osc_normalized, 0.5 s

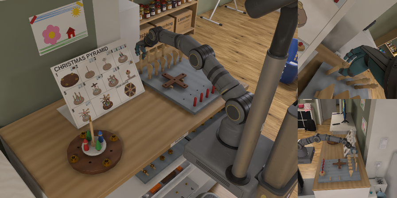R 729 -88 136, 9 -1 -100, 98 -16 9, 30, tips 13 18 105, 20 60 105, 5 61 105. Base. Camera -308 861 971, 56 -54 -63, -69 -72 1

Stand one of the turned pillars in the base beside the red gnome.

[-0.003, -0.001, -0.007, 0.000, 0.000, 0.000, 0.49, -0.001, 0.030, 0.000, 0.000, -0.031, 0.000, 0.000, -0.033, 0.002, 0.000, 0.000, 0.000]
